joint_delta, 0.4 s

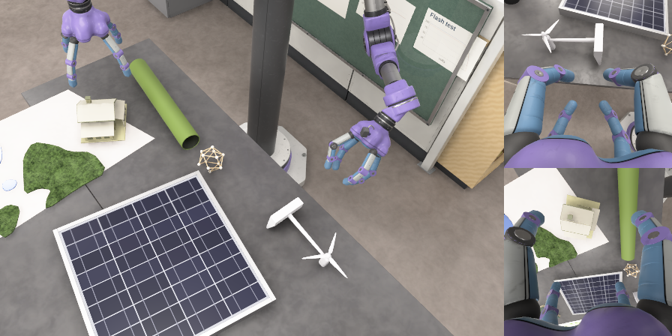R joints -4 98 110 -115 101 101, 459 -523 1061, 0 0 -100, 37 93 0, 195, tips 0 -110 179, 109 0 179, 0 109 179, -109 0 179. L joints 14 19 94 77 -88 121, 677 244 885, 49 -52 -70, -9 -83 55, 80, tips 0 52 178, 48 0 177, 0 -47 177, -48 0 177. Camera 1508 -20 1995, -59 -1 -80, -7 100 4

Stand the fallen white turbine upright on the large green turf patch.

R500500500501499500500 L508400430433626381508t500502501i506500501m500494501r494500501
